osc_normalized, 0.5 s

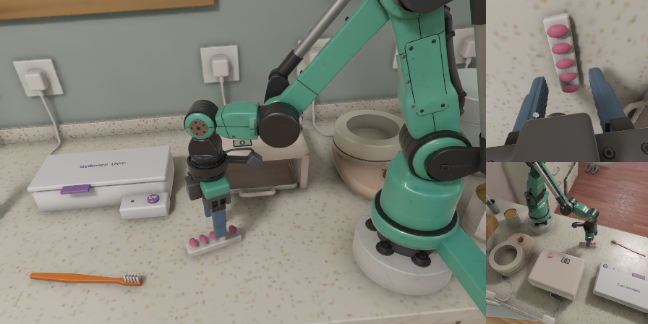R 279 -78 55, 1 0 -100, 24 -97 0, 40. Camera 273 343 461, -9 -81 -58, -99 14 -5

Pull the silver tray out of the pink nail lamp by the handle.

[0.033, 0.014, -0.146, 0.000, 0.000, 0.000, -0.05]
